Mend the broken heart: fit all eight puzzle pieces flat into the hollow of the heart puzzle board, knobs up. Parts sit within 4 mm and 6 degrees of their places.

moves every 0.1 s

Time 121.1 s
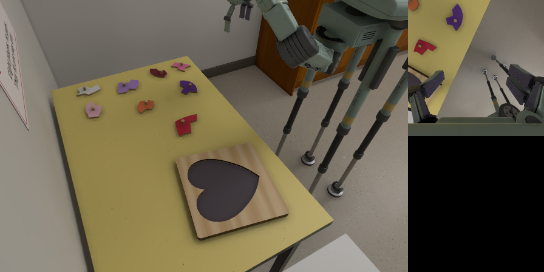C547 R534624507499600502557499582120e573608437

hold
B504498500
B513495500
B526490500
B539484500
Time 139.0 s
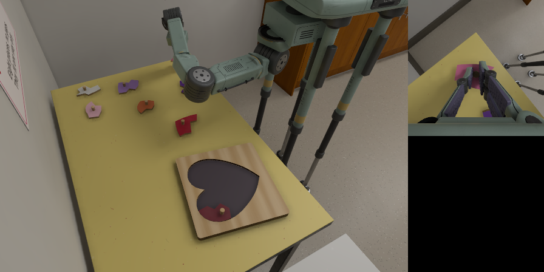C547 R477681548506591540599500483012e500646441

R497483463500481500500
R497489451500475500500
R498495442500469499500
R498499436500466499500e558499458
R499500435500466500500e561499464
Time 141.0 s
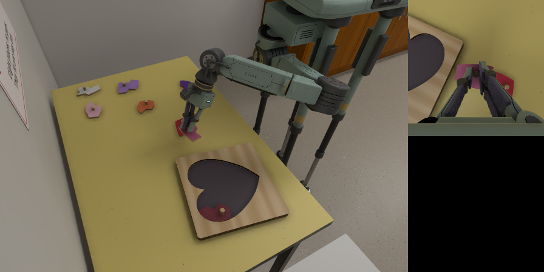C547 R493677421471591472429499570012e596633412

R520500448499466499500
R521499450500467500500
R523500450500466500500
R524500451499466500500
R525500451499466499500
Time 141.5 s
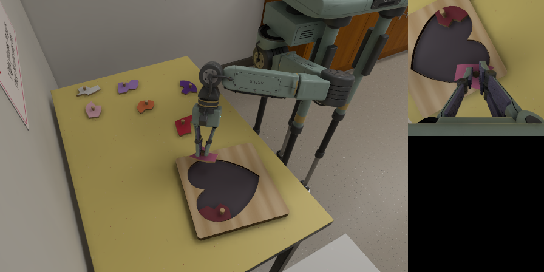C547 R505677393494591460401500513012e599628415

R527500452500465499500
R527499453500466500500
R528499454499466500500
R530500456499466499500
R528503460499469500500
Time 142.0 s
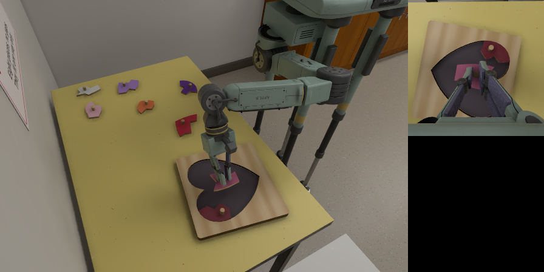C547 R522677368520592465414500450012e596625414

R525507464499472500500
R520511472500478500500
R513515482500485500500
R507515491500492499500
R502513497
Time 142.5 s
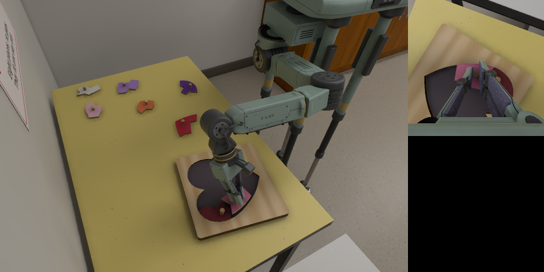C547 R530684357531591473433500426012e593629412

R500508500
R499504501
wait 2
R500500500
R500502500
R500504500
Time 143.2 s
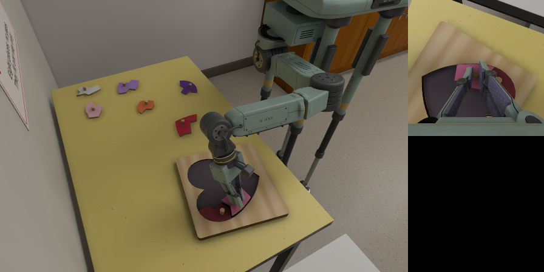C547 R530686357530591473433500426012e593630412

R500506500
R500506500
R500505499
R500503498
R500502498
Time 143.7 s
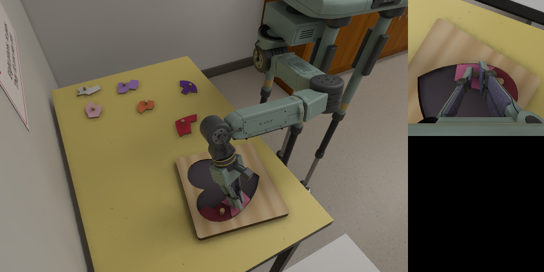C547 R530689356530591473433500426012e593631412

R500502499500501500500
hold
hold
R500500500
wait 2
R500500500500500500511
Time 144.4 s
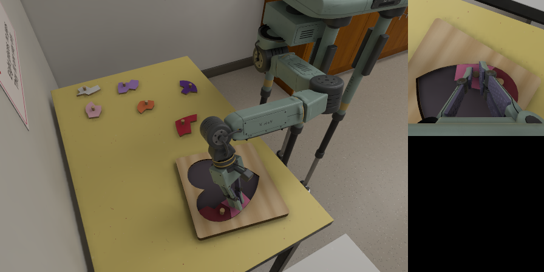C547 R530689356530591473432500427012e593631412

hold
hold
hold
R500494500
R500485500
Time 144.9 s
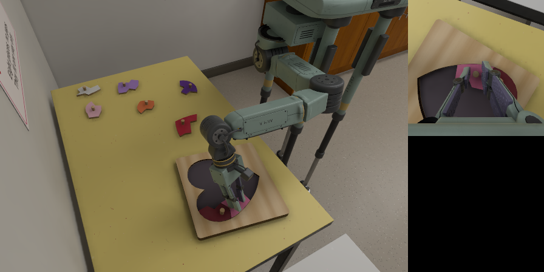C547 R530687356530591473432501427023e593631412

R499479502500502500500e501493502
R497479506500507500500
R493482513500515500540
R489485522500525500540
R484490530500534500540
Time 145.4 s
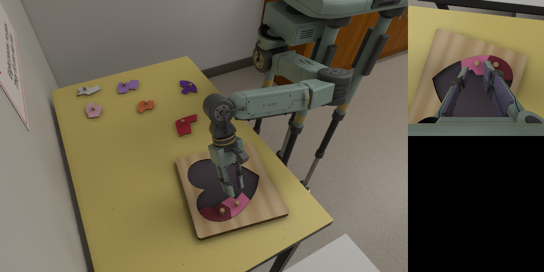C547 R526677364521591465414500449035e597626414

R482496534500539500539
R480500538501543500500
R481501538501543500500
R480501539501544500500
R479500540501544500500
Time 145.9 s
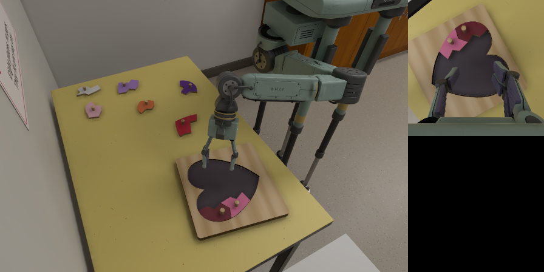C547 R515677385489591461404501528070e610628419

R479500540501544500500e514521502
R480501540501544500500
R480501541502545500500
R480500540502544500500
R480501540501544500500
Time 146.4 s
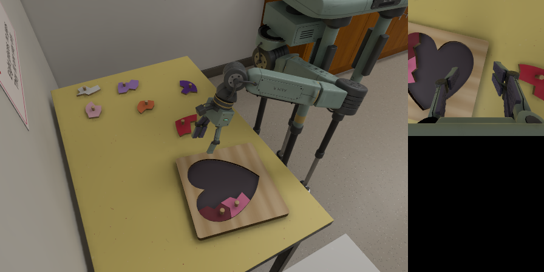C547 R504677407465592482457501590070e614639419

R480501540501543500500
R481500541501544500500
R481500541500545500500
R481501540500544500500
R482501539500543499500
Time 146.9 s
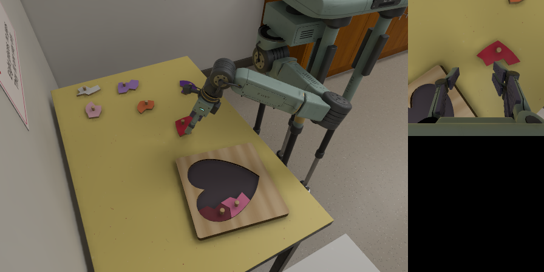C547 R494677429464592514539501592070e603648413

R484501537500540499500
R485504535501537500500
R488506526501529500500
R493508516500518500500
R497508509500510500500
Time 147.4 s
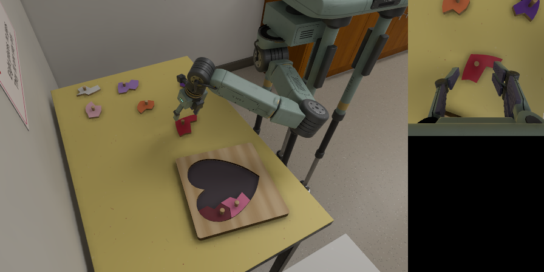C547 R487680444477592531581500559070e586652408

R499507503
R499504500
R500502500
hold
hold
hold
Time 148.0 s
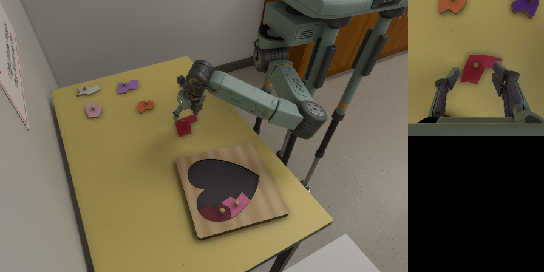C547 R487682444478592532582500558070e585654408

R497506504500500500460
R495514508500500500460
R494519509500500500460
R494520508500500500463
R496516506
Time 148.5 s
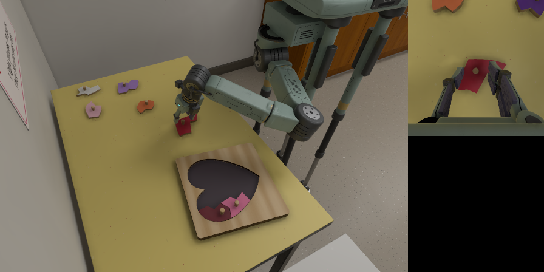C547 R485689447478592532582500557047e583657407

R498511503
R499505501
hold
hold
hold
R500500500500500500474
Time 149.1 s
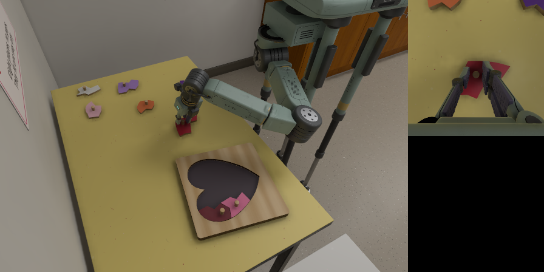C547 R484692448478592532582500557026e582658408

hold
hold
hold
hold
hold
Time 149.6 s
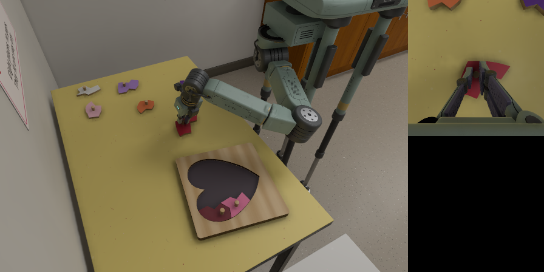C547 R484692448478592532582500557013e582658408

hold
hold
R502494498500498500500
R504484496500493500500
R507478491500486500500
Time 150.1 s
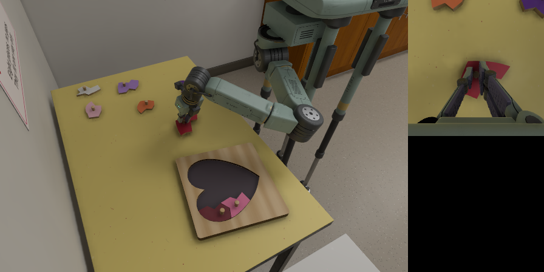C547 R485689448477592531579500561012e584657408

R511477485500477500500
R516480480500468500500
R519484476500462500500e537485510
R521490474500460500500e538486512
R521496473500459500500e535486513
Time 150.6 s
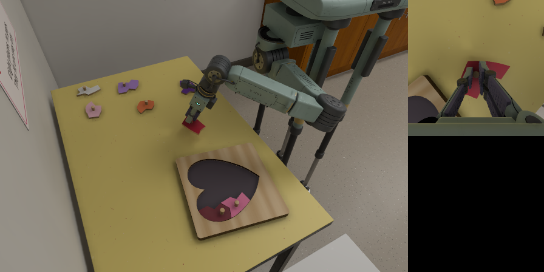C547 R494680436463592512530500595012e601648412

R522498473500458500500
R521501475500459500500
R522500474500458500500
R522500474500458500500
R522500474500458499500
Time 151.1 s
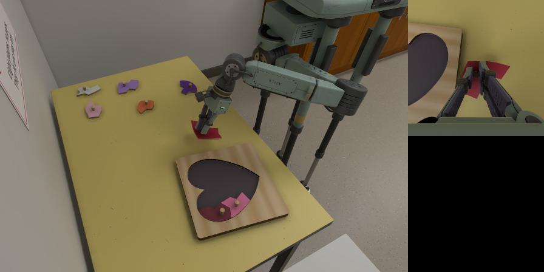C547 R506679422466592482453500588012e615638419

R522500474500458499500
R523500474500458500500
R523499474500458500500
R522499475500459500500
R522500475500459500500
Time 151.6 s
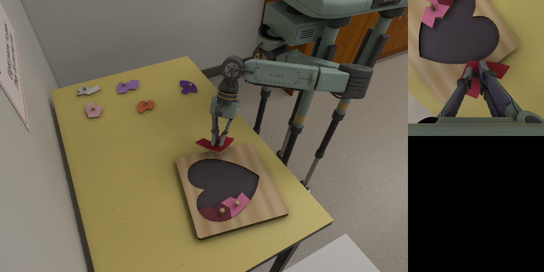C547 R518679408489592463404500528012e615626423

R523500475500459500500
R522500476500460500500
R522500477500459500500
R522500477500459500500e488493497
R522501476499458500500e489497496
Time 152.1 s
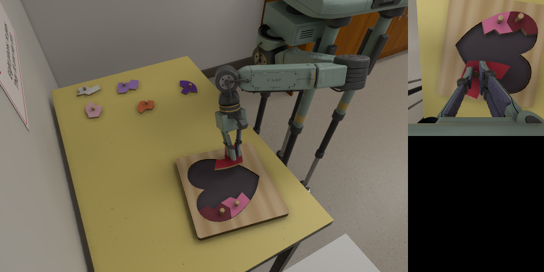C547 R531679394518593467413500451012e610619422

R522505476499459499500
R521508478500462499500
R519511480500465500500
R514511484499473500500
R509509490499483500500
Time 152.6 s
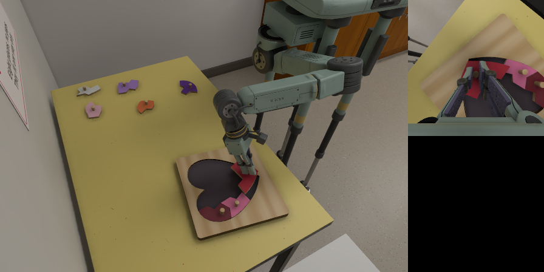C547 R542684383536592486463500407012e605620420

R505506495499490500500
hold
hold
R500500500
hold
hold
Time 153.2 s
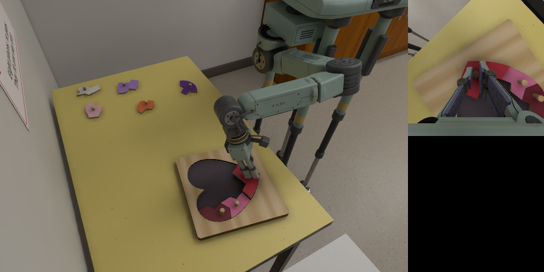C547 R543686381537592488471500404012e605621419

hold
R500501501
R500503501
R500503500
R500503500
R500504500
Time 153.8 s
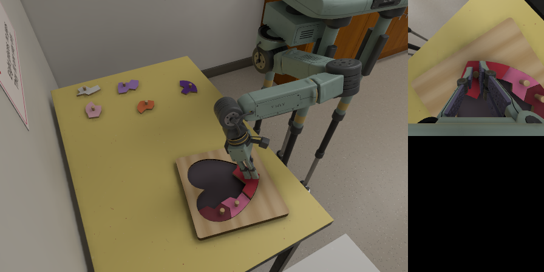C547 R543687382537592488471500404012e605622419

R500504500
R500504500
R500504500
hold
R501502500
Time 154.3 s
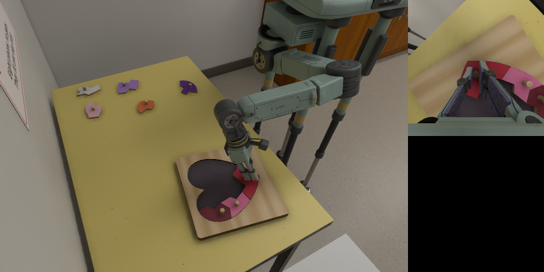C547 R543689381537592488471500404012e605622419

hold
hold
hold
R500501500500500500512
hold
hold
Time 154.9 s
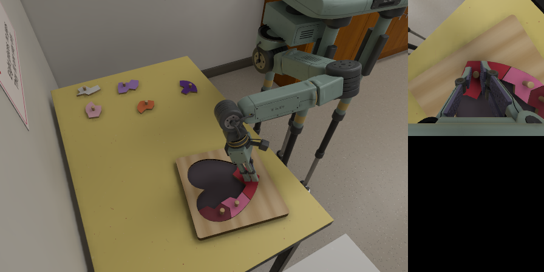C547 R543689382537592488471500404021e605623419

hold
hold
hold
R500494500
R500484500
R498478503500501500500
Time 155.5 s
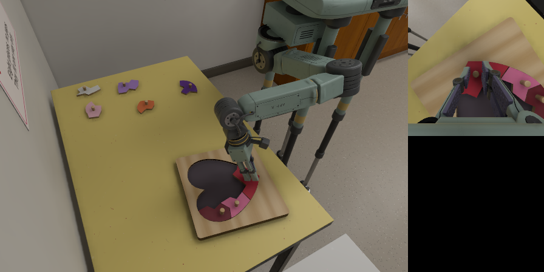C547 R543686381537592488471500404024e605621419

R493479507500504500500
R485482515500509500540
R476486526500515500540
R468491535500520499540e488501494
R460496541500524499540e480506489
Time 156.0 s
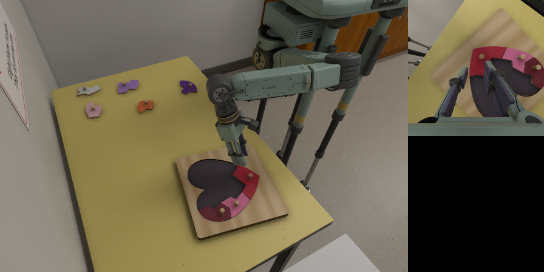C547 R533677393534592480450499413038e601617419

R458500543500525500500e474502490
R457500545500525500500e470498492
R458500545500525500500e466498493
R457501545500526500500
R457500545500526500500
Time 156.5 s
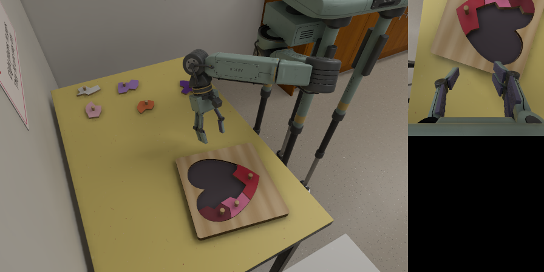C547 R509677417521591465415499447070e584616415

R458500545501525500500
R456500546501526500500
R457500545500526500500e451507499
R458500545500526500500e450511500
R457501545500526500500e451507505
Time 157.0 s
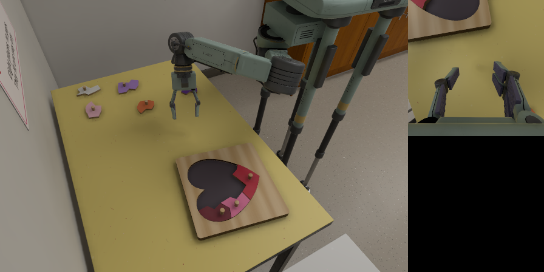C547 R485677442503591459400500494070e557617414

R457500545500525500500
R457500545500526501500
R458500544500526501500
R457500545500526501500
R459501544500524501500
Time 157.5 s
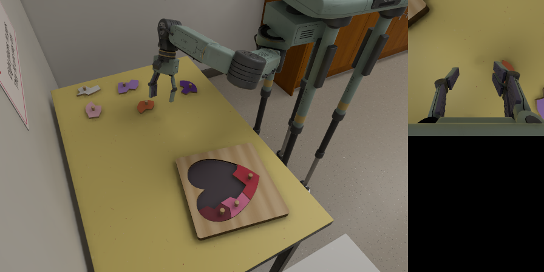C547 R461677468483591462410500543070e532618423

R465504537500521501500
R471506529500517501500
R480508519501511500500
R489508510501506500500
R496506503
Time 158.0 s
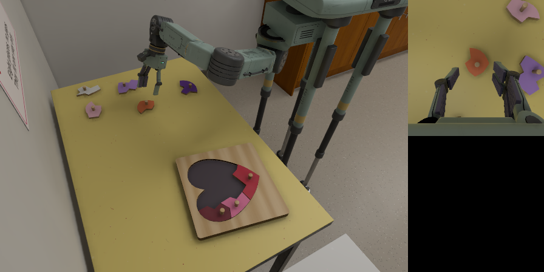C547 R448680482474591468424501565070e519621429

R500504499
R501502499500500501500
hold
hold
R496507496500500500460
